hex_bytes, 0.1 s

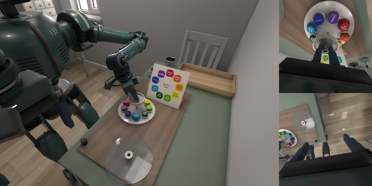R -175 228 127, 0 100 0, -49 0 -87, 110. L -15 453 511, 37 93 6, -17 0 99, 21. Base. Camera 566, 0 64 76, 100 0 0

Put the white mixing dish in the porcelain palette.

80080080080080080000080D809819800800800D72800800800
